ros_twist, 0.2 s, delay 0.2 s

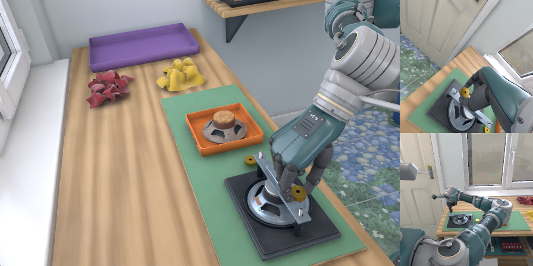R 595 3 120, 1 0 -100, 96 28 0, 11, tips 15 29 124, 15 64 125, 7 45 62, -10 42 56, -22 41 51. Camera 778 348 521, -8 -80 -59, -98 16 -8

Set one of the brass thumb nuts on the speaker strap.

twist: {linear: {x: 0.000, y: 0.000, z: 0.000}, angular: {x: 0.00, y: 0.00, z: 0.00}}
gripper: {position: 0.000}
thumb: {thumb_x: 0.000, thumb_y: 0.000, thumb_z: 0.000}
index: {index_x: 0.000, index_y: 0.000, index_z: 0.000}
middle: {middle_x: 0.000, middle_y: 0.000, middle_z: 0.000}
ring: {ring_x: 0.000, ring_y: 0.000, ring_z: 0.000}
little: {little_x: 0.000, little_y: 0.000, little_z: 0.000}
